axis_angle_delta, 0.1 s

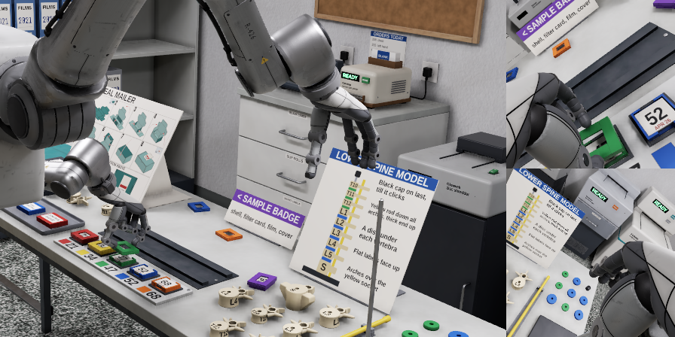R 487 -427 401, 0 0 -100, 100 0 0, 104, tips 9 -10 133, 25 112 135, 7 113 135, -11 113 131. L 462 187 48, -12 -3 -99, -99 -2 12, 24, tips 15 -21 122, 18 -75 124, 7 -48 68, -11 -46 60. Base. Camera -470 -1332 782, 62 73 -29, 77 -64 5

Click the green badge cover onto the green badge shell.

right position: 0.0 0.0 0.0
left position: 0.0 0.0 -0.4; rotation: 0.70 -0.15 0.70 0.7; gripper: 0.9; thumb: 0.1 -1.2 -0.3; index: 0.2 1.2 -0.4; middle: 0.0 0.0 0.0; ring: 0.0 0.0 0.1
base: 0.0 0.0 0.0
